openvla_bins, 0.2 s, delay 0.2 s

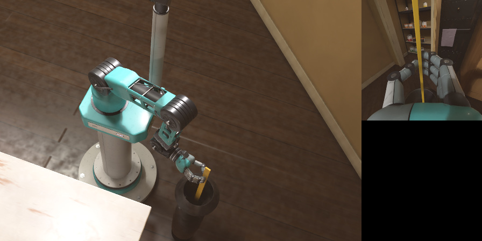R 88 229 1618, 74 64 -23, -66 62 -41, 0, tips 0 -11 120, 19 4 122, 0 4 122, -19 3 122. Camera 2420, 10 -49 -87

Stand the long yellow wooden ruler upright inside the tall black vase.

125 141 153 128 129 128 0 128 128 128 128 128 128 128 128 128 128 128 128
